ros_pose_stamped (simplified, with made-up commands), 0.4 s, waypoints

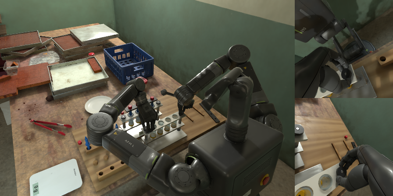R 439 -113 169, 0 0 -100, 57 -82 0, 23, tips 15 27 124, 23 65 125, 6 65 125, -10 42 59, -21 41 54. L 437 121 169, 0 0 -100, 100 8 0, 21, tips 14 -27 124, 24 -64 125, 6 -63 125, -10 -42 59, -22 -41 53. Base. Camera -122 467 886, 66 -42 -62, -53 -85 1
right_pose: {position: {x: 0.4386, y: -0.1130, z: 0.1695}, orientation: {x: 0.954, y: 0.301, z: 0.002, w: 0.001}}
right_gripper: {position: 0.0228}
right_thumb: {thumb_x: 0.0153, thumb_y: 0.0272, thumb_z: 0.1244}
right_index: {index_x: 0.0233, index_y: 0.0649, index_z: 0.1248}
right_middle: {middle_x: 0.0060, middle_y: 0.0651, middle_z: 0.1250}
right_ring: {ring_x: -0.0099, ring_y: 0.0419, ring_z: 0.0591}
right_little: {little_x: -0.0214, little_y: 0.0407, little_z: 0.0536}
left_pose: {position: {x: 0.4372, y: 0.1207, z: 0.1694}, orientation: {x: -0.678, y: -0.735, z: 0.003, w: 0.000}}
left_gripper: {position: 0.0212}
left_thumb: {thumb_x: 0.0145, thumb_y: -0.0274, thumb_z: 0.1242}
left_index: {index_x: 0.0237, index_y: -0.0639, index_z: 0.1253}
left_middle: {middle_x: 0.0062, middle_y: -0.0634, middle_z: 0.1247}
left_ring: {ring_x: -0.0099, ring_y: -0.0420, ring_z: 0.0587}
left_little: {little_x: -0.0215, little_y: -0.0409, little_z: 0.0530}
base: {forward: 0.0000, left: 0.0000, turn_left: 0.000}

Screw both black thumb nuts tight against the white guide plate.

right_pose: {position: {x: 0.4384, y: -0.1133, z: 0.1690}, orientation: {x: 0.954, y: 0.301, z: -0.001, w: -0.001}}
right_gripper: {position: 0.0283}
right_thumb: {thumb_x: 0.0155, thumb_y: 0.0241, thumb_z: 0.1246}
right_index: {index_x: 0.0233, index_y: 0.0674, index_z: 0.1248}
right_middle: {middle_x: 0.0060, middle_y: 0.0679, middle_z: 0.1255}
right_ring: {ring_x: -0.0100, ring_y: 0.0419, ring_z: 0.0585}
right_little: {little_x: -0.0208, little_y: 0.0406, little_z: 0.0533}
left_pose: {position: {x: 0.4371, y: 0.1211, z: 0.1692}, orientation: {x: -0.677, y: -0.736, z: 0.002, w: 0.000}}
left_gripper: {position: 0.0286}
left_thumb: {thumb_x: 0.0143, thumb_y: -0.0235, thumb_z: 0.1244}
left_index: {index_x: 0.0238, index_y: -0.0679, index_z: 0.1254}
left_middle: {middle_x: 0.0061, middle_y: -0.0683, middle_z: 0.1250}
left_ring: {ring_x: -0.0099, ring_y: -0.0420, ring_z: 0.0598}
left_little: {little_x: -0.0208, little_y: -0.0411, little_z: 0.0535}
base: {forward: 0.0000, left: -0.0001, turn_left: 0.000}
